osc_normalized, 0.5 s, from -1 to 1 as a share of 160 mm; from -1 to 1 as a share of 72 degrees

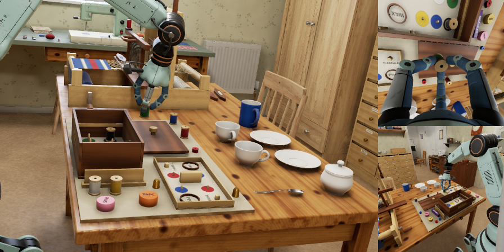R 446 -38 157, -9 31 -95, 51 83 22, 24, tips 0 -20 146, 17 10 146, -18 10 146. Base. Camera -51 -1200 524, 47 83 -31, 88 -45 12

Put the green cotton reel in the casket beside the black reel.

[-0.611, 0.367, -0.064, -0.010, 0.000, 0.168, 0.87, 0.000, -0.006, 0.000, 0.000, 0.000, 0.000, 0.000, 0.000, 0.000, 0.000, 0.000, 0.000]
